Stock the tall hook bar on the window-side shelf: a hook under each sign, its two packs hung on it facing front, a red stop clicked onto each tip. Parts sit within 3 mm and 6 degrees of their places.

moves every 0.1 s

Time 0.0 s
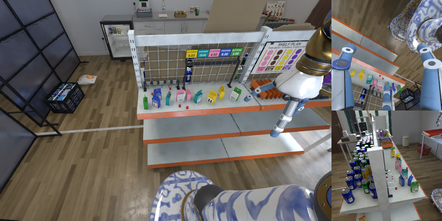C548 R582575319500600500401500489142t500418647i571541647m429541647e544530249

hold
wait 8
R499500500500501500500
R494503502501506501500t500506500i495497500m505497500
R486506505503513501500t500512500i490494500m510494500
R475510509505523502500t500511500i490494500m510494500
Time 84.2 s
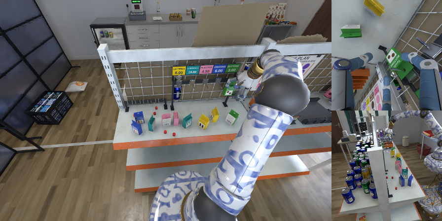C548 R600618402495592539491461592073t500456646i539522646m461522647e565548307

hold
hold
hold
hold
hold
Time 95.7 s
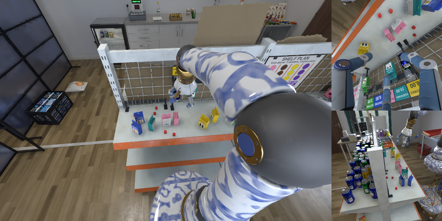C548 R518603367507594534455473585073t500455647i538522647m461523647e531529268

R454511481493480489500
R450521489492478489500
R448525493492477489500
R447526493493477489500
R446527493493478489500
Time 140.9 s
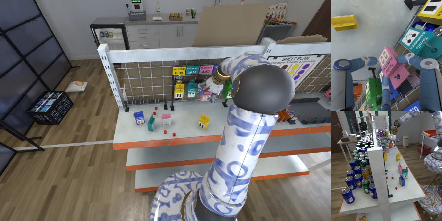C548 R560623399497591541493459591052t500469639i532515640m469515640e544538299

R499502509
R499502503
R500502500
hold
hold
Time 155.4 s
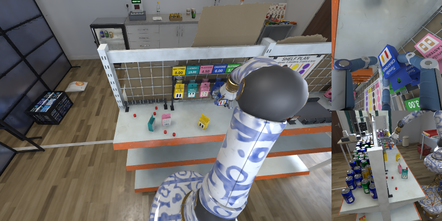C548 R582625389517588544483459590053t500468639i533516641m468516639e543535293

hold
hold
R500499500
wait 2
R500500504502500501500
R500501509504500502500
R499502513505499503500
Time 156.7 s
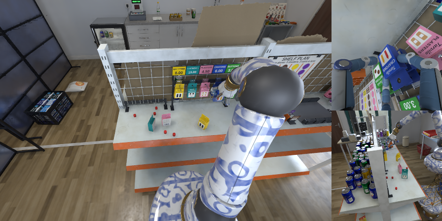C548 R581626399512585551484451585053t500468639i533516641m468516639e547537298

R500502504
R500503501
hold
hold
hold
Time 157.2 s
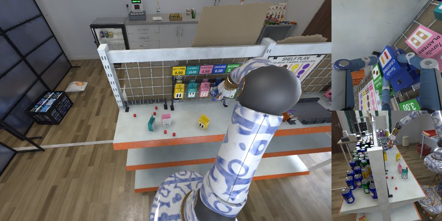C548 R581627400512585552484450585052t500468639i533516641m469515639e547538299

hold
Rm507499499
hold
hold
hold
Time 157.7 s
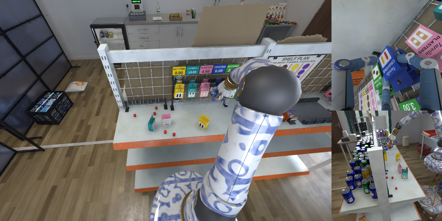C548 R581627400512585552484450585052t500468639i532515641m469515640e547538299

hold
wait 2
Ri493499499m506499499
Rt500496503i497502502m502501502
Rt500491505i504505504m495505505
Rt500490506i507507505m492507506
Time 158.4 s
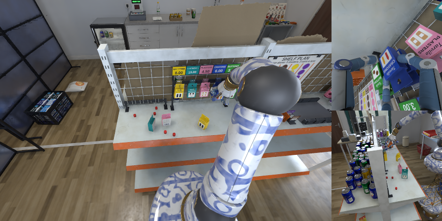C548 R581626400512585552484450585057t500464642i533518643m468517642e547538299

Rt500493504i507505504m492506505
Rm496503502
Rt500497501
hold
hold
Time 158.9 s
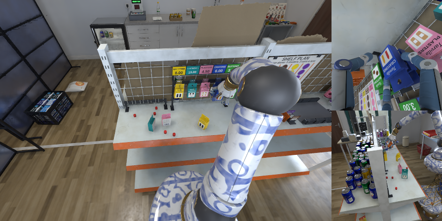C548 R581627400512585552484450585074t500455647i539523647m461523647e547538299

R499499498
R498499495
R499498490
R501496487
R501494487
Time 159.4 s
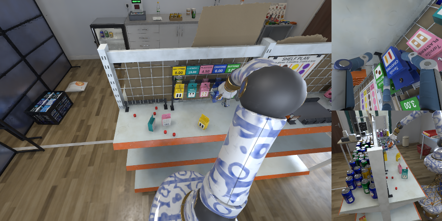C548 R580626396512585552484450585074t500455647i539523647m461523647e546536296

R501494490
hold
R500499499
hold
hold
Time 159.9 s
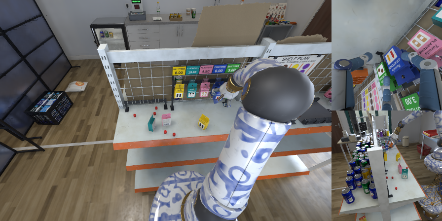C548 R581624393512585552484450585074t500455647i539523647m461523647e546535293

hold
hold
R500499501501499502500t500504496i496498497m503498497
R500497502502499503500t500509491i492495490m508495490
R501497501503500503500t500511488i489494486m511494487
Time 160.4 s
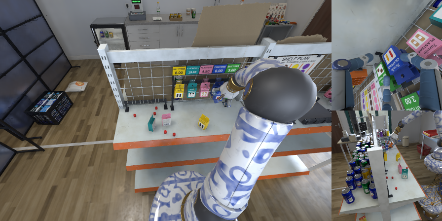C548 R581624394510584553484449584064t500460643i535520643m465520643e546535293

R500497502503499504500t500512490i490494490m510494490
R501497502503499505500t500509494i491495495m509495495
R501497502503499505500i491495498m509495498
R500497502503499504500i495497499m505497499
R500497502504499504500t500502500i496498500m504498500
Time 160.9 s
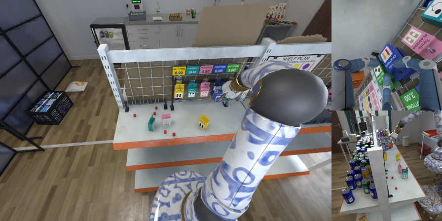C548 R580622395503582558487443581034t500473633i521512633m479512633e550535292

R500497502504499505500t500505500i498499500
R501497502503499505500t500500499i496498499m504498499
R501497503503500504500t500502500i499500500m500499500e510502497
R500497503504500504500t500501499i499499499m501499499
R500498504503499504500t500504499i497498498m503498498
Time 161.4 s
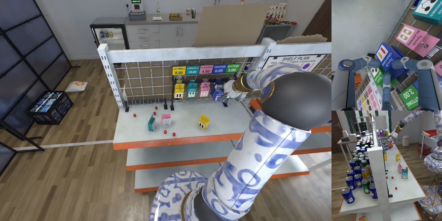C548 R581620397496577563492437577028t500476632i518511632m482510632e554536290

R499500507t500502500i501500500m499501500
R499502511501500501500
R499502513
R499500513
R499500511
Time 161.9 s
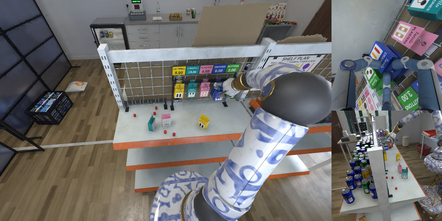C548 R580620403493576564493435576027t500478632i519510632m481511632e556538294

R499500508
R499499504
R500499500
R501499496
R501497490
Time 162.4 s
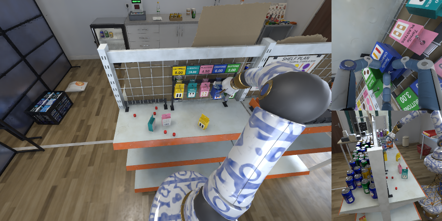C548 R580620404493576564493435576027t500478632i519511632m481511632e557538295

R501494484
R501494484
R501496487
R501498493
hold
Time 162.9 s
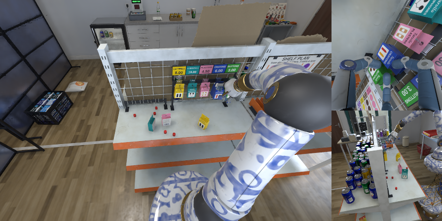C548 R580618397494576565493435576027t500478632i519511632m481511632e555536289

hold
hold
hold
R494501495497501501500t500494500i505503500m495503500
R486502488494503502500t500489502i510506502m490506502
R475504479490505504500t500487506i514508509m486508509
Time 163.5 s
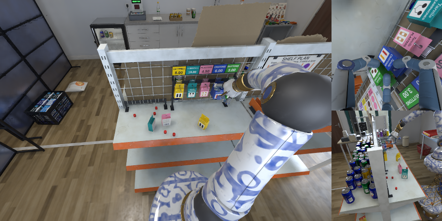C548 R577619394494579561496439579038t500472633i523513633m477514633e552535288

R465506472486507506500t500485513i515509513m486508513
R458508472483508507500t500487511i510506510
R453509476481510506500i507504506m493504506
R449510485479511506500t500497502
R445510494478512506500
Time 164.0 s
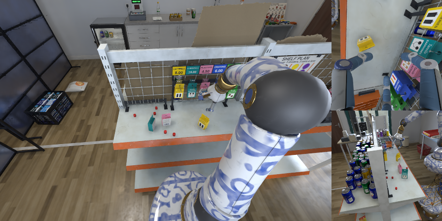C548 R554623381492593535516466593074t500456647i539523646m461523646e542532286

R443511499477513505500t500498500
R442511501477512504500
R442511502477512503500
R442512502477513502500
R442512502478513501500
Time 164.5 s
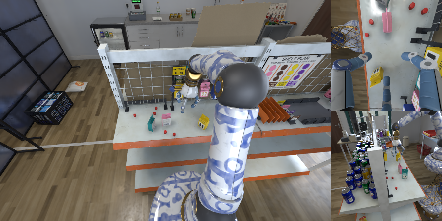C548 R522630380489599495540509591076t500454646i540523647m460523647e536540306

R444512502479513500500
R452514504481511500500
R462516506485508501500
R477514506491505501500
R490510505
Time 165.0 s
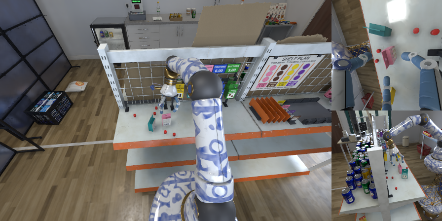C548 R499637381487593467555535576076t500454646i540523647m460523647e526557326

R497504503500501501500
R500501501
hold
R500500500500500500500
hold
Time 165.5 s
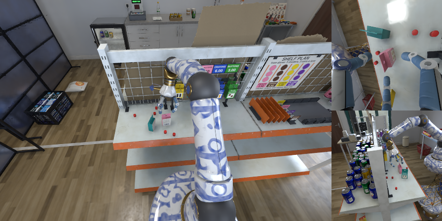C548 R498638382486593466556536575076t500454646i540523647m460523647e526558327

hold
hold
R500504499
R500509499500499500500
R499516500
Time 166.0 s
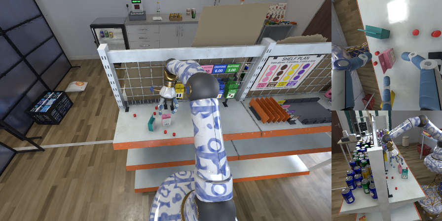C548 R498641382486593466555536575076t500454646i540523647m460523647e526559327

R499522500500499501500
R500524500
R501521500
R500515500
R500509500
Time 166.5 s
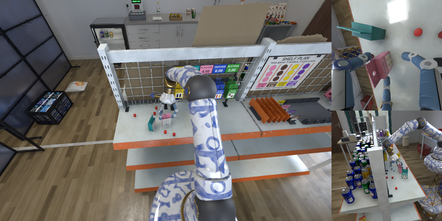C548 R497652382486593466554536576076t500454646i540523647m460523647e526562330

R500504500501500500500
hold
hold
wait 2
R500501499t500506496i496498496m505497496
R500503499t500510491m509495490
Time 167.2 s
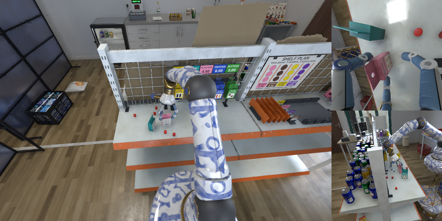C548 R497653382486593467555536576073t500455646i539522646m461522646e526562330

Rt500507494i495497495m504497495
Rt500504496i495497494m502499497
Rt500501501i498499500m502498500
Rt500503501i496498501m507495499
Rt500506500i493496501m510493497
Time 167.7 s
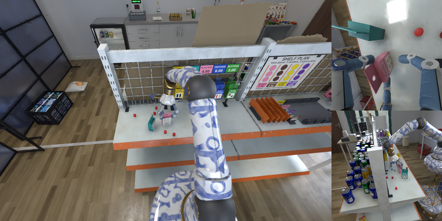C548 R497653382486593467555536576060t500461641i533519642m467520640e526563330

R500499500
R500495500t500508497i495497498
R501490500m505493497
R504482499502495501500
R509476498504488502500t500506498m504492498
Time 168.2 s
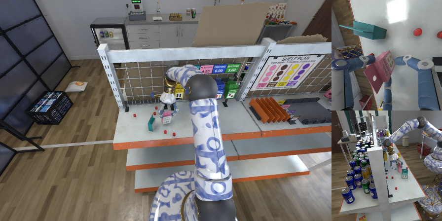C548 R498649382486594468552535578052t500463640i525515640m470521639e526560328

R517475497506479503500
R524477496509470504500
R527478495511465505500
R529478494511463505500
R529478495510462503500
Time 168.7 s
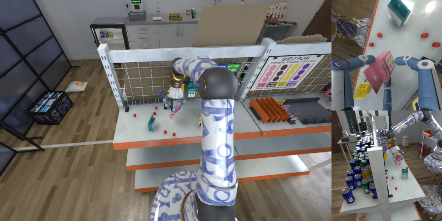C548 R511636380493598479498520598052t500463640i525515640m470520639e533549318

R529478495509462502500
R529478495509462500500m504491497
R529479495508462499500
R528482496507461498500
R529485498507461497500
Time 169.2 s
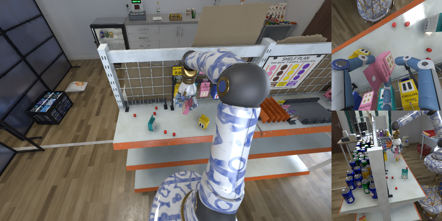C548 R527625378502600495432505573052t500463640i525514640m469519639e539539304

R529491501507461496500
R528497504506461494500
R528500506505462493500
R528500506505462492500e510496490
R528501505504462491500
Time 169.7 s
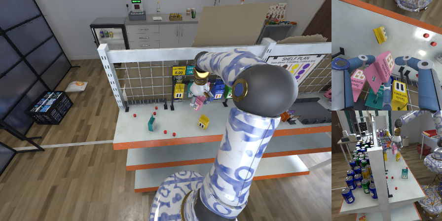C548 R544623380510599512401509508052t500463640i525514640m469519639e544536296

R528501505503462489500
R528501506503462488500
R528501506503463487500t500507498m504492498
R525501508502467488500
R519500510502473490500
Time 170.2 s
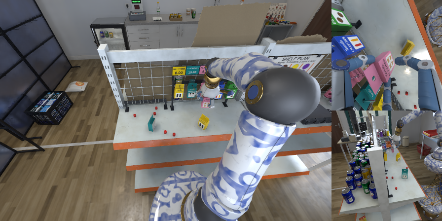C548 R559624385518595527423530444052t500463640i525514640m469519639e547535292

R512501510502483493500
R506500509501492497500
hold
hold
R499500500
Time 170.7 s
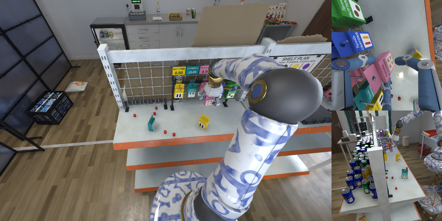C548 R562624388519593531436536432052t500463640i525514640m469519639e549536293

hold
hold
hold
hold
R500501505502501502500
R499502511503502504500
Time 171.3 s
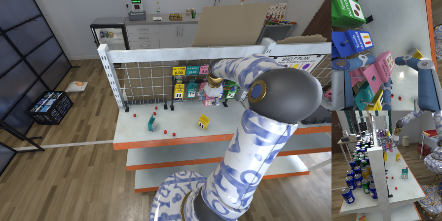C548 R562624389518593532435536433052t500463640i525514640m469519639e550536293

R499502515503503506500
R498502517503503506500
R498502515
R498501511
R499502507
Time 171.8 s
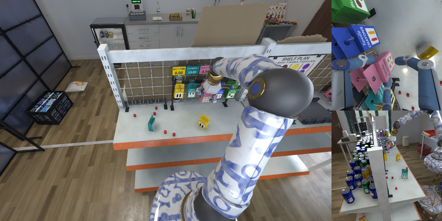C548 R561625397512593535430533437052t500463640i525514640m469519639e553539299

R500502503501500500500
hold
R500501500
hold
hold
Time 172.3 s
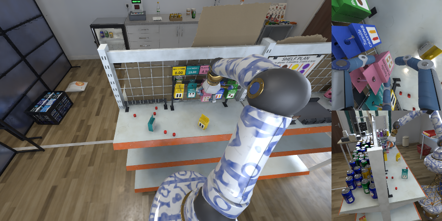C548 R561626398512593536430534437052t500463640i525514640m468519639e553539299

Rt500505498m504494499
Rt500502500m501498500
Rt500499501i500500501m500500501
Rt500500501i501501502m499501502
Rt500499502i502501503m498501502
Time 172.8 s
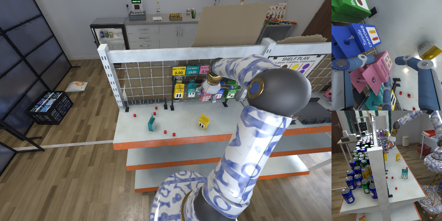C548 R561626398512593536430533437055t500461641i525515641m467520640e553539299

Rt500498503i502501504m498501503
Rt500494506i506503505m495502506
Rt500494505i508505504
Ri508505502m497501503
Rt500498500i507504500
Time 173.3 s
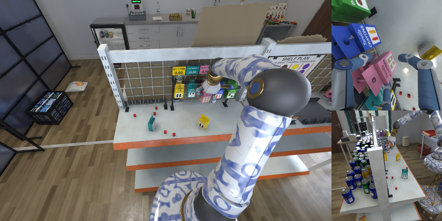C548 R561626398512593535430533437070t500455647i534520647m461523647e553539299

Rm499500500
R499499498t500500499i503502500
R498499496i502501500
R499498491
R500497487
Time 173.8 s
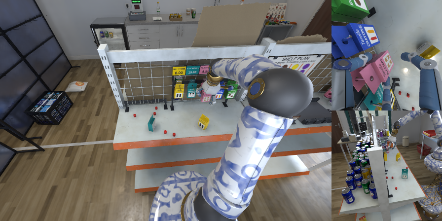C548 R560626396512593536430534437074t500455646i539523646m461522647e552538297

R501495487
R501494489
R500496494
hold
hold
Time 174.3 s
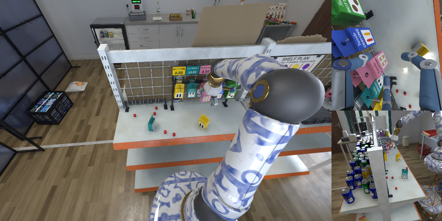C548 R561624392512593536430534437074t500455646i539523646m461522647e550536293

R501500500
Rt500503499i498499498m503499498
R500499500501501501500t500507493i493496492m508496491
R500498501503501503500t500511490i489493487m511494487
R500498501506501504500t500512489i490494489m510494489
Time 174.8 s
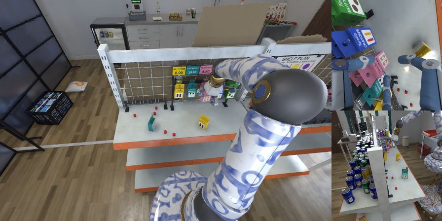C548 R561623392510592538428534439053t500464638i529517636m471517637e551536292

R500498501507501505500t500510493i491495494m509495494
R499497501507501506500t500506496i491495498m509495498
R500497501506501506500i495497499m505497499
R500498502506501505500t500503499i496498499m504497499
R501498502507501505500t500506500i498499500
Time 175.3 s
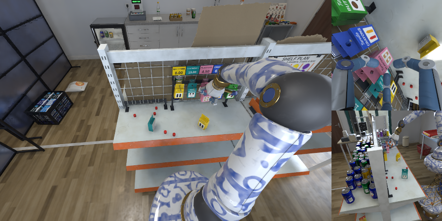C548 R560622393502587550424534445033t500474633i520512632m480511633e552535288

R500498501507501505500t500500499i496498499m504498499
R500498501507502505500t500500498i494496497m506497497
R500498502507502506500t500499500i499500500m501500500
R500498502507501506500t500503499i499499499m501499499
R501498502507501505500t500502501i503502502m497502502
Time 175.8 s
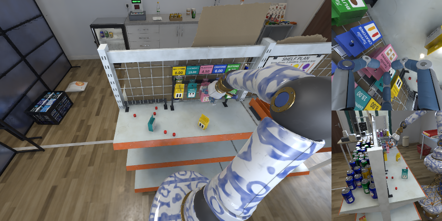C548 R560620394496579561419532452025t500476631i517510631m484510631e554534284

R500498503506501504500t500503501
R499500506504500503500
R499502509
R499502512
R499501512
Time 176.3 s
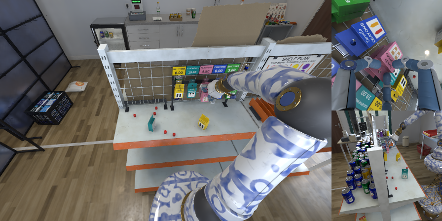C548 R560621399493576564417532453027t500478633i519511633m481511633e558536286

R499501511
R499500510
R499499507
R500499504
R500499500
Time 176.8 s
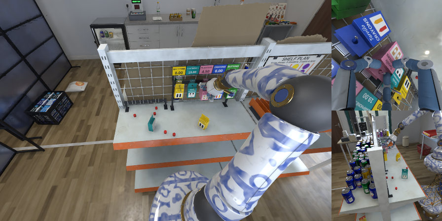C548 R560621403493576564417532453027t500478633i519511633m481511633e558537290

R500499496
R501497489
R502495484
R501494484
R501496488
